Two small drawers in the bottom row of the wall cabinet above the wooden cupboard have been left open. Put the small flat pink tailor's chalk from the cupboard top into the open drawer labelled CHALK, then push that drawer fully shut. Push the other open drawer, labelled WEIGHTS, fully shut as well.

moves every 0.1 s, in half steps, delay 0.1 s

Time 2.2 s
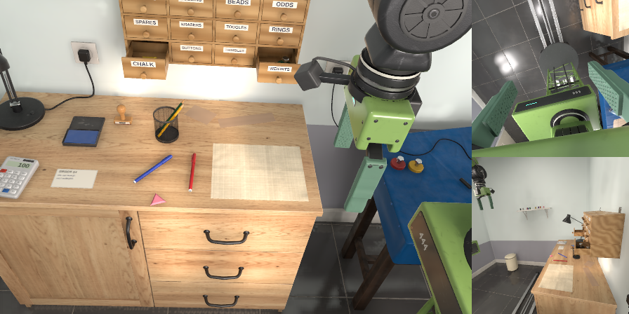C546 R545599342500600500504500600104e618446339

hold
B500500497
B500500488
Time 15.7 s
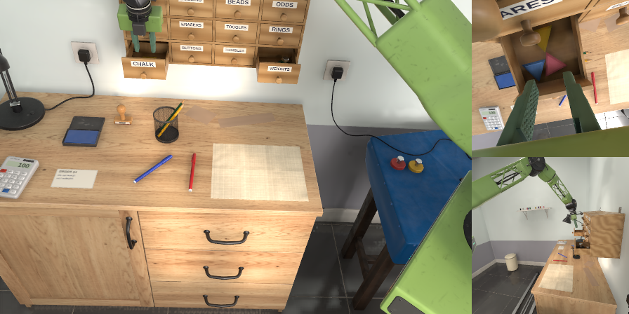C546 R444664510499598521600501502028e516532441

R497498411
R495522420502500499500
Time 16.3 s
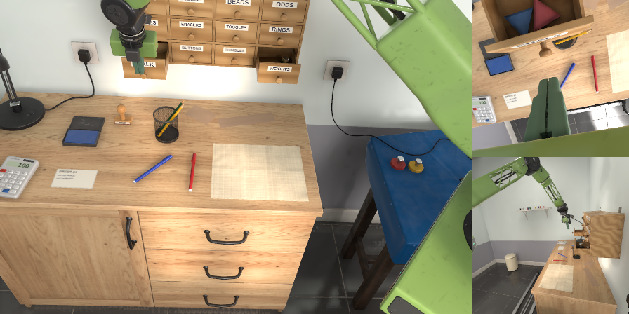C546 R443673491499597524600500502000e511527430

R500550529
R500524535502500501500
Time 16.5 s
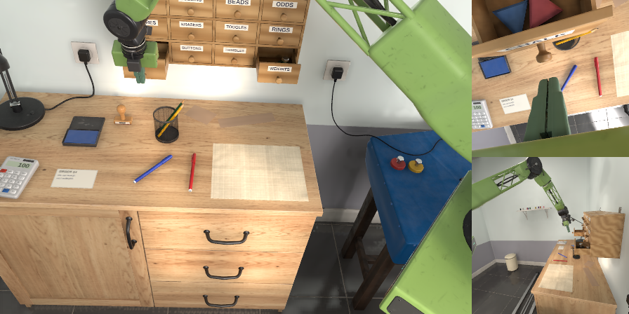C546 R443680493500597524600500502000e508533433

R499508540504500501500
R498500555511500501500
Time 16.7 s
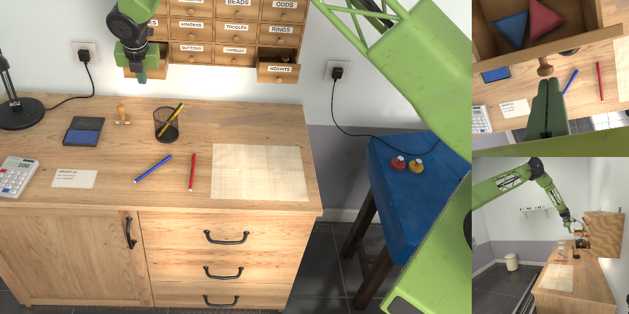C546 R443682497499597525600500502000e508536435

R498498571515500500500
R498500584519500501500
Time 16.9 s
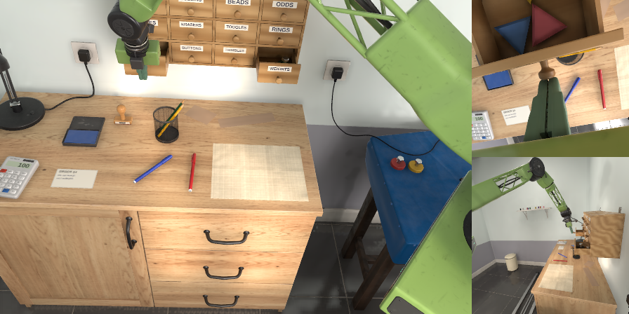C546 R443682503499596529600500502000e508538437

R499500586519500501500
R498500571517500501500
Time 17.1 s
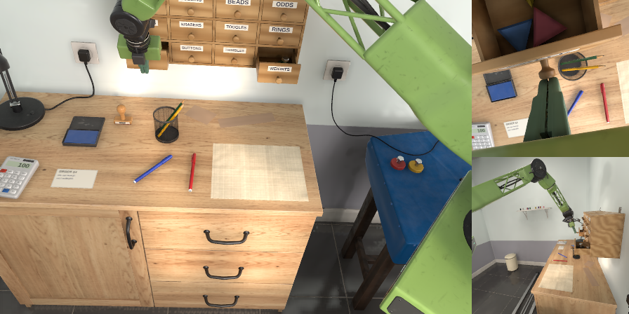C546 R442682512499594535600500502000e508541440

R500498554513500500500
R500500534
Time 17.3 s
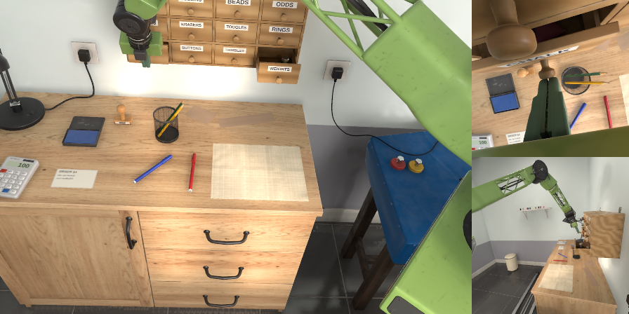C546 R442682519499592540600500502000e509543443

R500500521
hold
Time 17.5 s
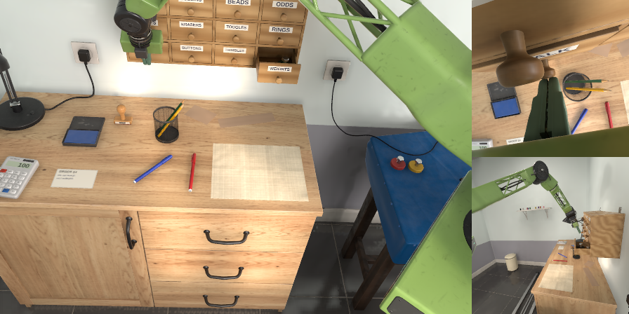C546 R442682522499591541600500502000e509545444

hold
R499500504
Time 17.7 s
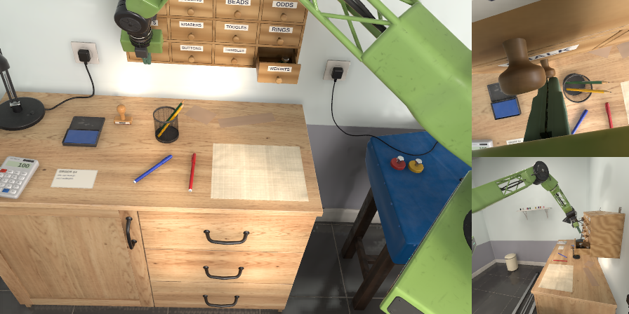C546 R442682523499591541600500502000e509545445

hold
R500500500
R503500482498500501500
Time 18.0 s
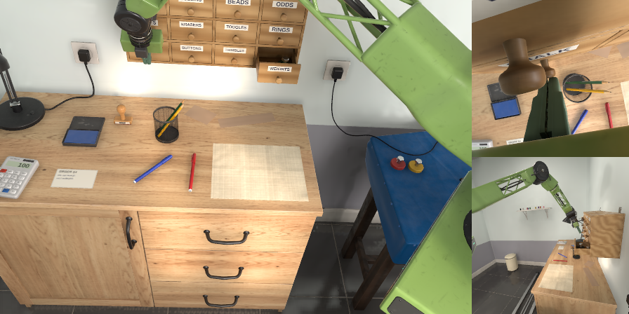C546 R442682523499591541600500502000e509545445

R507498460494502500500
R517496432489504499500
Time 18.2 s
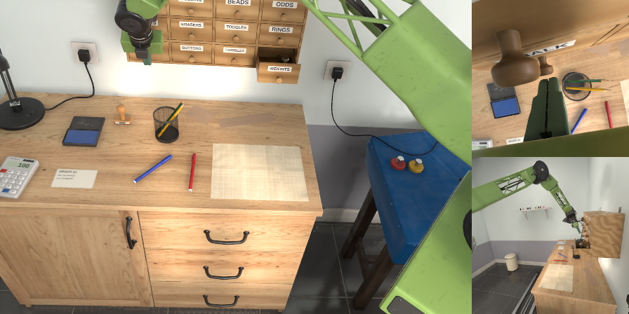C546 R443682521499591540600500502000e509544444

R533498415485504500500
R555498419485506500500
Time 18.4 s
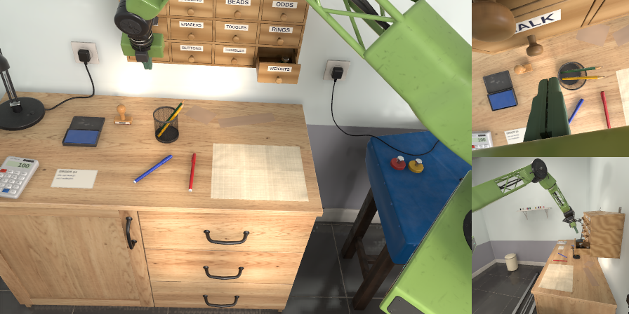C546 R445682513500593537600500500000e509541442

R579498437487508500500
R598500458492508500500
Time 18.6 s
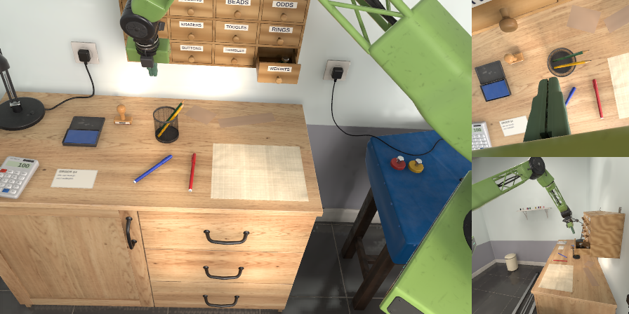C546 R452681505500595532600500498000e511536439

R609500474494508500500
R612498483496508499500
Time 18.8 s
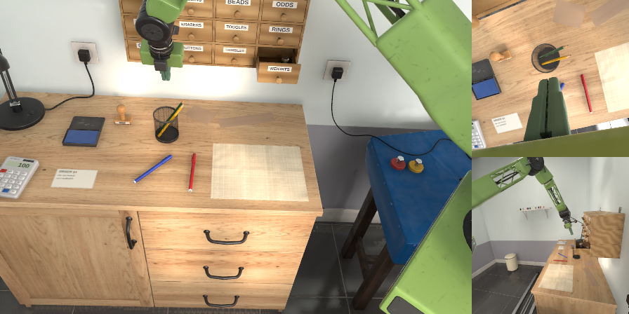C546 R462681501501595530600501495000e515530439

R613500487496510499500
R612500485496510499500
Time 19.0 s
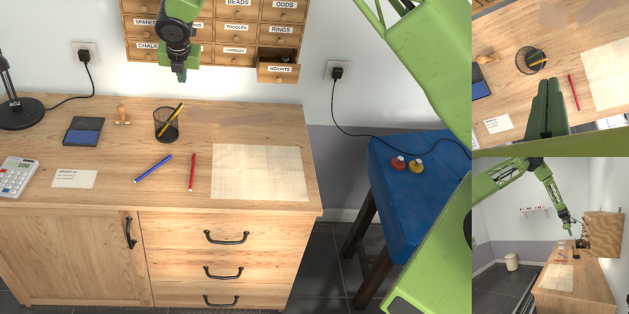C546 R474681499502596529600501492000e520525440

R614500485496510499500
R612500485496508499500
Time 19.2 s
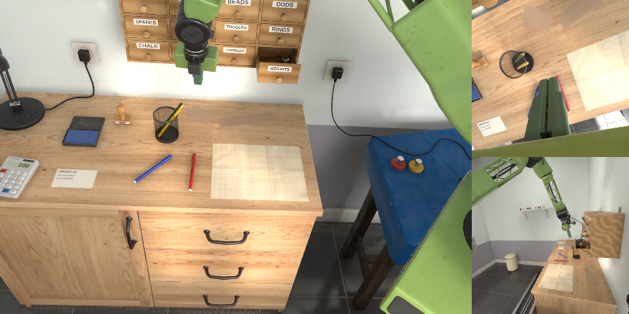C546 R486681498503596528599501489000e525521442

R612502485496508499500
R612500485498508499500
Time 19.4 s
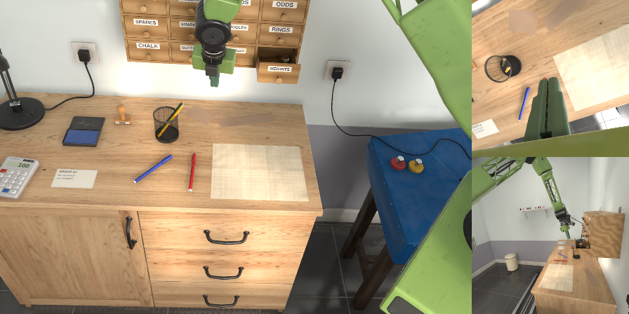C546 R498681496503596526599501486000e531517444

R612502485498508499500
R612502490498508501500
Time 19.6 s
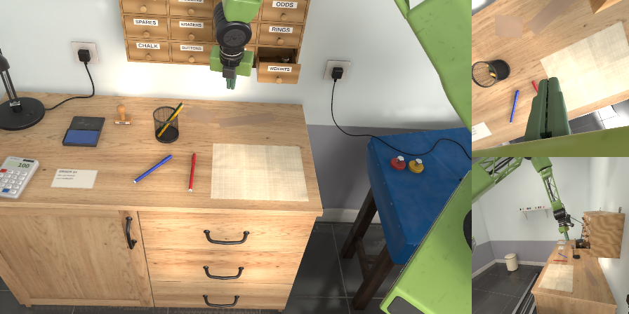C546 R510681495504597525599500483000e536514446

R613502495498508501500
R611502500498508499500
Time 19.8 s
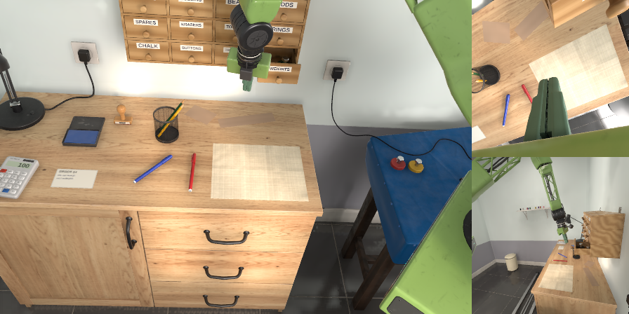C546 R522681494504597525598501480000e542511449

R600504506
R577504519
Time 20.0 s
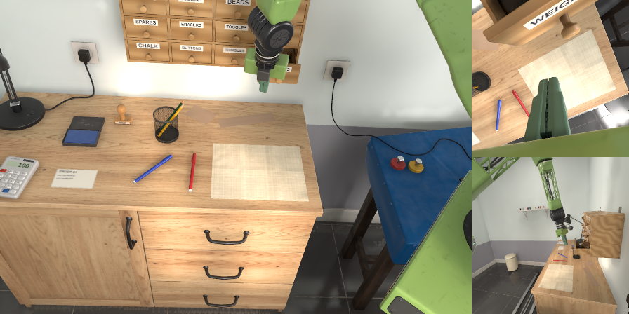C546 R534682494505597524597500477000e549509453

R551502531500502500500
R525502536
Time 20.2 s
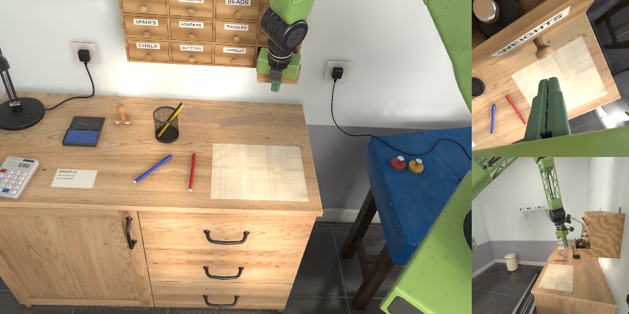C546 R541682497505597524597500477000e554509456

R508502539504502499500
R498500551510500497500
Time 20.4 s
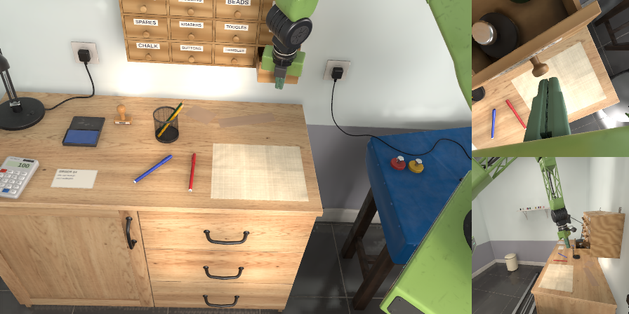C546 R543682501505597524597501477000e557509459

R499500565513500496500
R501500579517500495500
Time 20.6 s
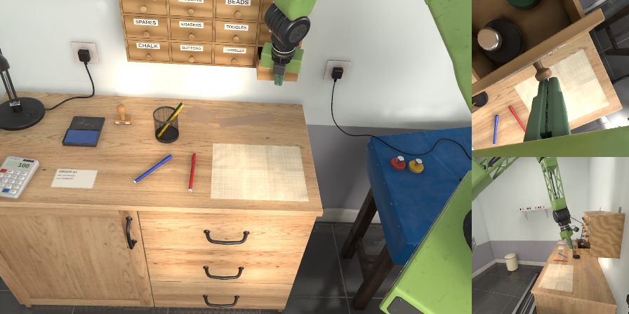C546 R543682506506596528597500477000e557510460

R499500582521500494500
R497498568518500497500
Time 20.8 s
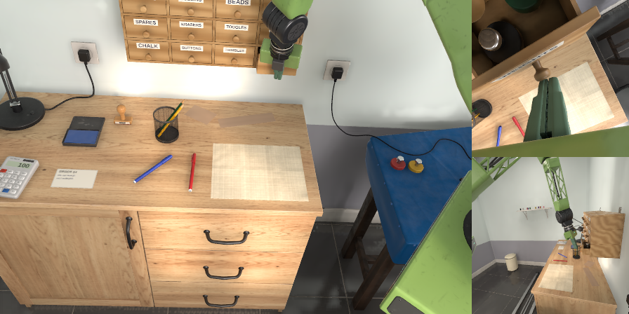C546 R543682515508594534597500476000e558513462

R498498549512500498500
R499498532508500498500
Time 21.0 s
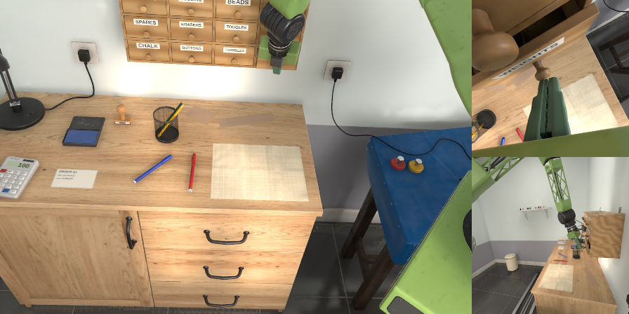C546 R543682522509592539597500476000e558515464

R499500519
R499500511
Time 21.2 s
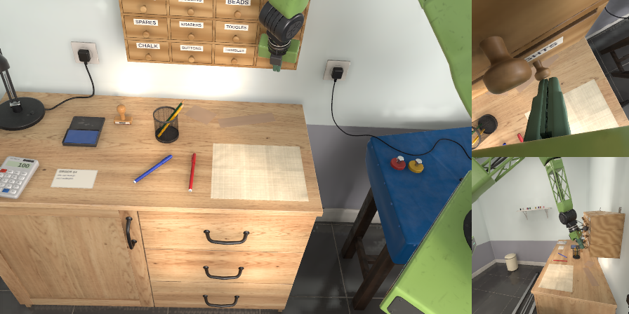C546 R543682524510591541597500476000e558516465

hold
hold
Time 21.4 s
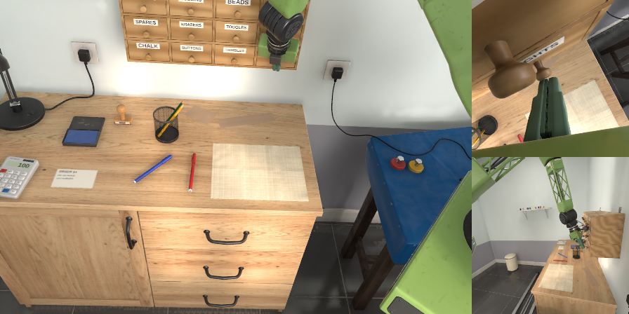C546 R543682525510591541597500476000e557516465

R500498485496500501500
R500496465490500503540
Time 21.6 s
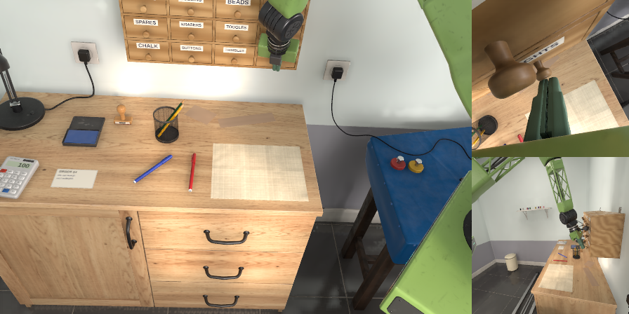C546 R543682525510591541597500476000e558516465

R497490434487500504540
R491484413483500505540
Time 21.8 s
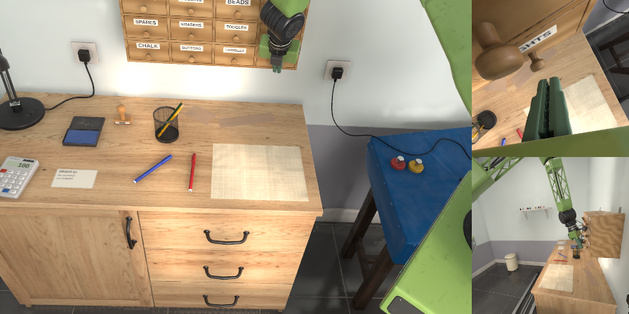C546 R543681520509593537597500476007e558515464

R487476406483500505540
R486472412484500503540
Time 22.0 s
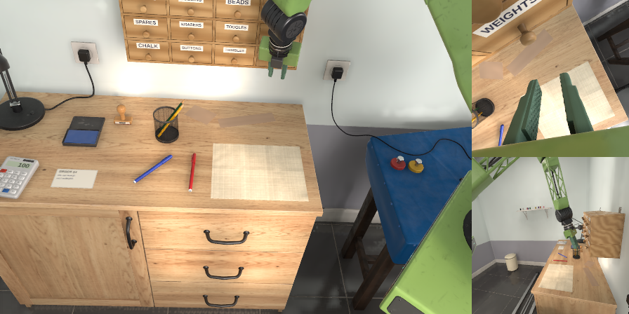C546 R541679510507595531597500476034e558511461

R488476433488500502540
R492484452490500503540
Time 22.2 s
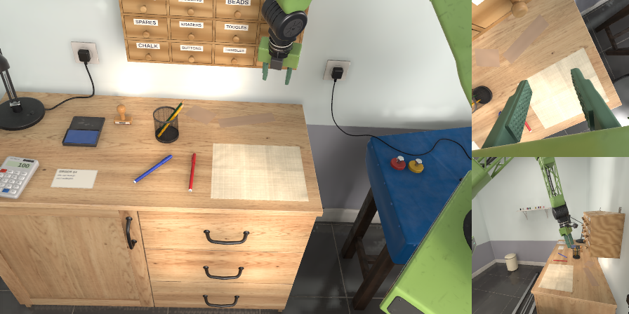C546 R540676501506596526597500476063e557506456

R497492476494500502534
hold
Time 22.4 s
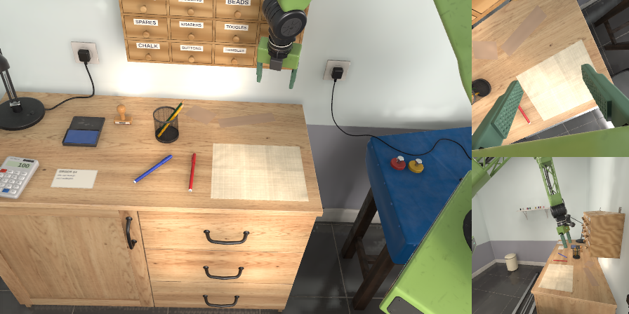C546 R539675497505597524597500476092e557504453

hold
hold
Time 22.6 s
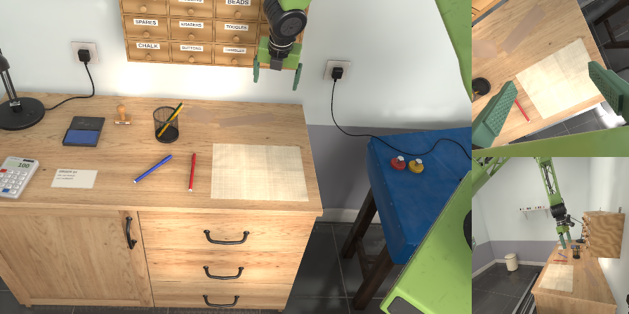C546 R539675497506597524597500476104e557503453

hold
hold
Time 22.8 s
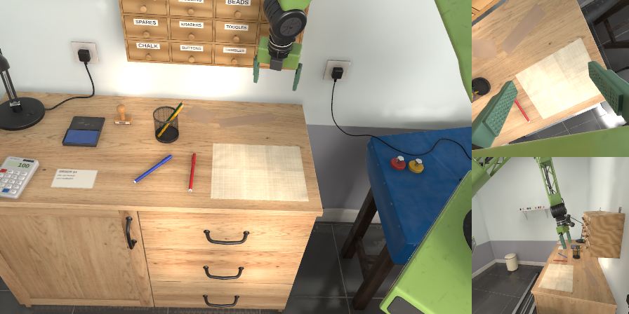C546 R539675497506597523597500476104e557503453

hold
hold
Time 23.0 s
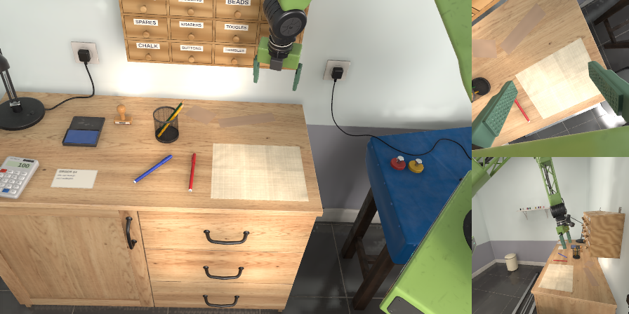C546 R539675497506597523597500476104e557503453

hold
hold
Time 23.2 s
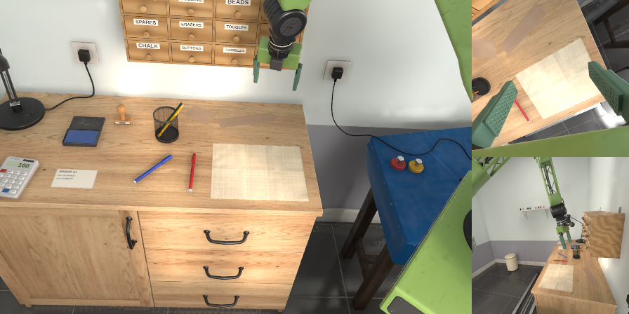C546 R539675497506597523597500476104e557503453

hold
hold
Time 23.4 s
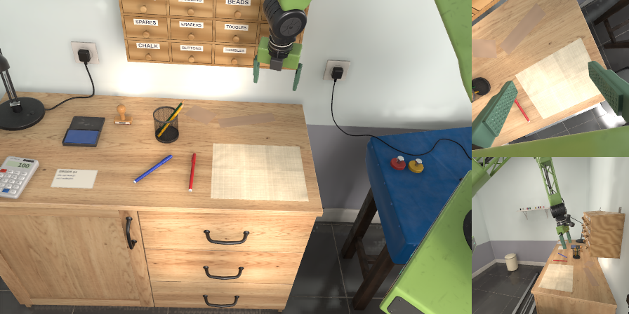C546 R539675497506597523597500476104e557503453

done
